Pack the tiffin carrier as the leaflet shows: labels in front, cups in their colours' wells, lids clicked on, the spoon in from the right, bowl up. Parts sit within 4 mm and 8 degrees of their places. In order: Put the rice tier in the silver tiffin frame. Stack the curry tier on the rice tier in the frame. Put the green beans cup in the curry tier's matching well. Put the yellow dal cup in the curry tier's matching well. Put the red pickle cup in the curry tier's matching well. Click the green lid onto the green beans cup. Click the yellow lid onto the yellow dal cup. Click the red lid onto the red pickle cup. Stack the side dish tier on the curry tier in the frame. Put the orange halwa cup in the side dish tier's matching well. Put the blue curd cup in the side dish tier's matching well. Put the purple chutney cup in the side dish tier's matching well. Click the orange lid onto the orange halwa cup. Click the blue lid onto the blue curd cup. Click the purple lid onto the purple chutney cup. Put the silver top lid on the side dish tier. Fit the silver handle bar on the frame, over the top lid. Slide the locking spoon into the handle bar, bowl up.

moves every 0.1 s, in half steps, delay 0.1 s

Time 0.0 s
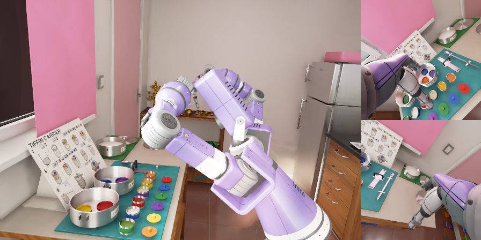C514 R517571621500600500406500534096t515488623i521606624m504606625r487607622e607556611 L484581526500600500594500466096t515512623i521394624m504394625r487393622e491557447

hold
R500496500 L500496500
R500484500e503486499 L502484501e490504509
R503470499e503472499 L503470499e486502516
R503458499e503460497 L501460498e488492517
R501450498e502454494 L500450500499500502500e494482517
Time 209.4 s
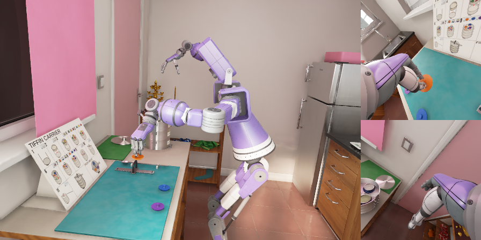C514 R488535744500600500401500511096t515488623i521606624m504606625r487607622e579517753 L461611537500600499547501588002t515465624i516442626m507455564r490458556e541566522

L502470604502526501500e466494518
L506470604502528501500e466490520
L510468605501532498500
L513470602501532498500
L515472603500534500500
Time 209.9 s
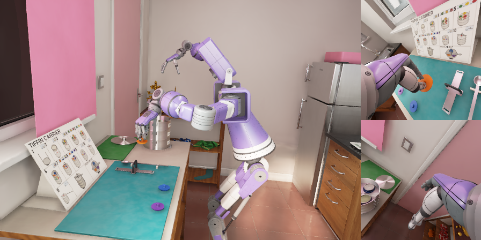C514 R488535744500600500401500511096t515488623i521606624m504606625r487607622e579517753 L462602565500600500569501573002t515465624i516442626m507455564r490458556e531565527

L517472601500536500500
L520470600501534498500e459486532
L521470603503536499500e457482538
L521472603503536499500e455484544
L521472603501534498500e457470544
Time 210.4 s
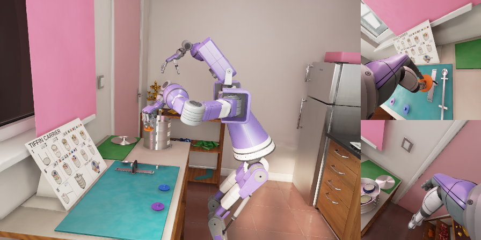C514 R488536744500600500401500511096t515488623i521606624m504606625r487607622e579517753 L468594593500600500589500546002t515465624i516442626m507455564r490458556e520563536

L519470602500532500500e459452549
L518472600502530501500e462456554
L519474604503528499500t502489497m500500499r500499499e461456563
L517472603501526498500e464452566
L515472603500522500500e465458575
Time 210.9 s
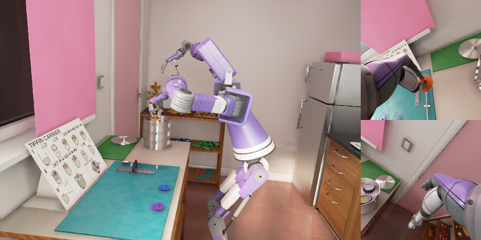C514 R488535744500600500401500511096t515488623i521606624m504606625r487607622e579517753 L473587622500600500598500519002t515465624i516442626m507455563r490457556e508552550

L512474604502520501500
L511480603502520501500
L511484603500518500500
L509494607500516500500e479486590
L508508604502514501500e484496588
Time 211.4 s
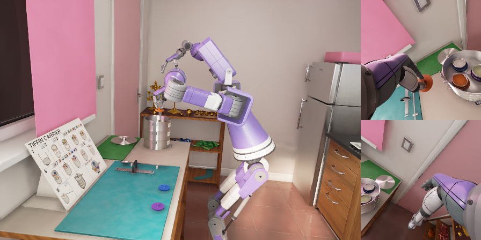C514 R488535744500600500401500511096t515488623i521606624m504606625r487607622e579517753 L476581650500600499600500501002t516465625i516442626m507455563r490457555e499545573

L507532596502514501500e487510578
L504556584502512501500
L502576556502508501500
L500590532500506500500
L500580513
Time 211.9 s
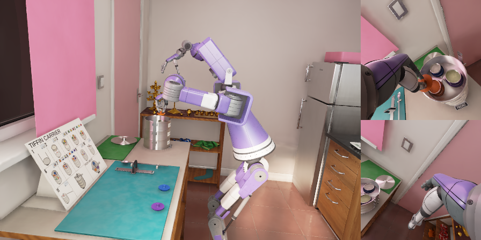C514 R488536744500600500401500511096t515488623i521606624m504606625r487607622e579517753 L478595672501600500600499490002t516465625i516442626m507455563r490457555e496549593

L501558503502502501500
L501530498
hold
L500502500
Le500494500
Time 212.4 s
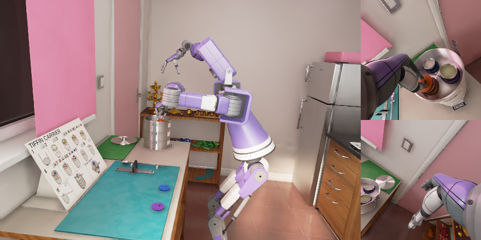C514 R488535744500600500401500511096t515488623i521606624m504606625r487607622e579517753 L478605673500600500599500489002t516465625i516442626m507455563r490457555e495556594

hold
hold
hold
hold
hold
L496504499
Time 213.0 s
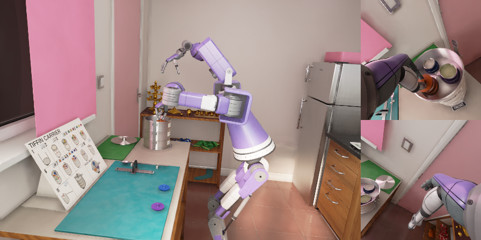C514 R488535744500600500401500511096t515488623i521606624m504606625r487607622e579517753 L478605673500600500599500489002t516465625i516442626m507455563r490457555e495556594

L494508498
L494510498
L494510498500498500500
L496510499
L498510499
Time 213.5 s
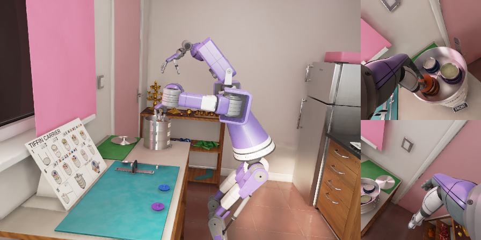C514 R488535744500600500401500511096t515488623i521606624m504606625r487607622e579517753 L476607672500600500600500490002t516465625i516442626m507455563r490457555e495557594

L500512500
L500512500
L500510500
L500510500
L500514500
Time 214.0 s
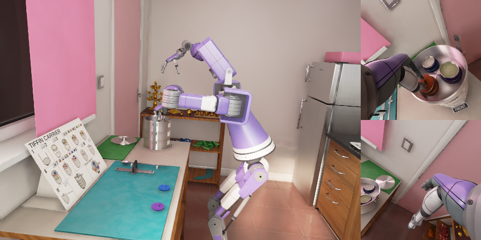C514 R488535744500600500401500511096t515488623i521606624m504606625r487607622e579517753 L476610672500600500600500490002t516465625i516442625m507455563r490457555e494558594

L500520500500500500500
L500520500
L497500501500500500500t501488496
L498500499
L500502500
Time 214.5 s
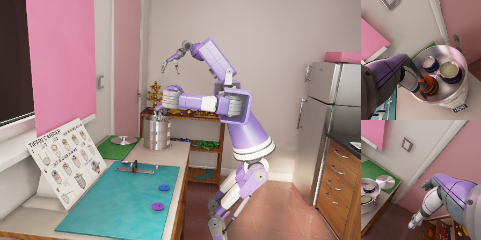C514 R488536744500600500401500511096t515488623i521606624m504606625r487607622e579517753 L476610673500600501600500490002t515466625i516442625m507455563r490457555e494559594

hold
hold
hold
L500502500498500499500t501489497i502511497
Lt500495499i500505499
Lt500501500i499500500
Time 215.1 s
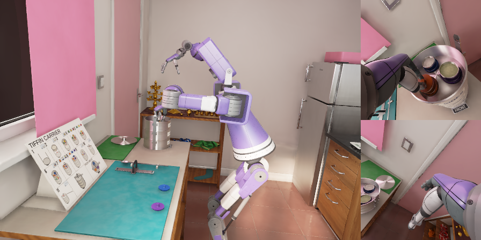C514 R488535744500600500401500511096t515488623i521606624m504606625r487607622e579517753 L476610673499600500600501490002t515465624i517442626m507455563r490457555e494559594

Lt500501500i500499500
L501502498t500502500i500498500
Lt500502500i500497500
Lt500504500i499496500
Lt500509499i499490499m500501505r500502504
Lt500510499i499489499m500501504r500503506
Li499490499m500501508r500503507
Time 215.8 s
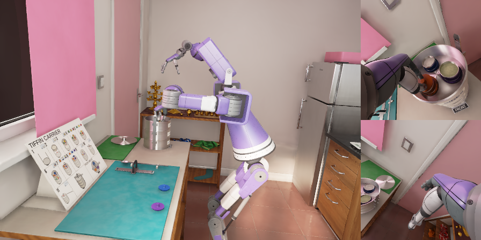C514 R488535744500600500401500511096t515488623i521606624m504606625r487607622e579517753 L476610672500600500600500490009t515471624i516437625m507456564r490457556e494559594

Lt500503500i499496500m500500506r500501506
Lt500498501i500501501m500500506r500500504
Li500503501
Lr500500501
Lt500498500r500500501
